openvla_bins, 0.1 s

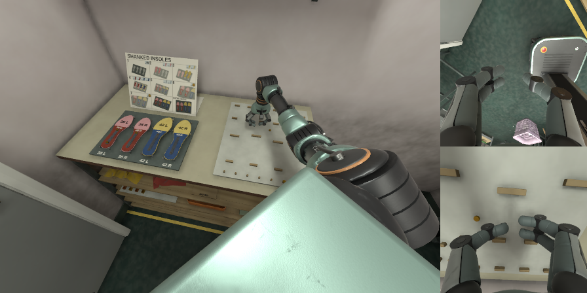R 194 -115 881, 0 62 79, -100 -6 5, 14, tips 0 -16 130, 12 15 131, -12 16 131. L -327 549 508, -9 68 72, 86 -31 40, 30, tips 0 24 145, 12 -23 147, -12 -23 147. Base. Head -36 52. Camera 1512, 0 -61 -79

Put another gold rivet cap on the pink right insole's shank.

142 128 128 127 121 119 29 128 128 128 128 128 128 128 128 128 128 128 128 128 128 128 61 128 128 128 128 128 128 128 128 128 128 128 128 128 128
